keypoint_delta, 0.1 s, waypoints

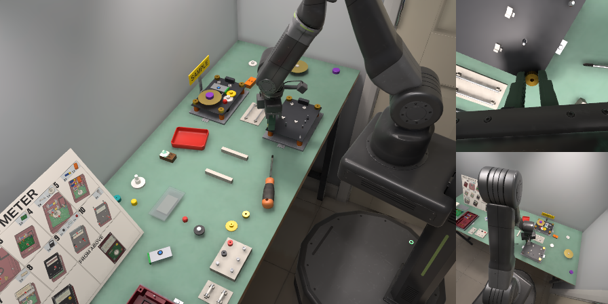R 92 891 944, 0 100 0, 4 0 -100, 17. Base. Camera 947, -4 73 68, 100 5 0

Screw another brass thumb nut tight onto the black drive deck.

R500499500475500498524500503 B500500500
